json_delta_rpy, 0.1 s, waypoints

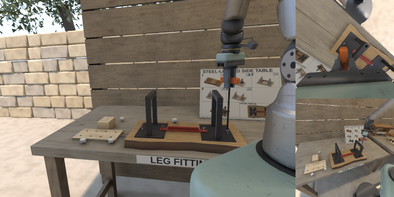R 399 -238 234, 0 0 -100, -4 100 0, 19. Camera -85 379 355, 86 -45 -22, -47 -88 -4

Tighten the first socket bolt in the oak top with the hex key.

{"arm": {"position": {"x": -0.1, "y": 0.9, "z": 1.0}, "rotation": {"roll": 0.0, "pitch": 0.0, "yaw": 26.0}, "grip": 0.09}}
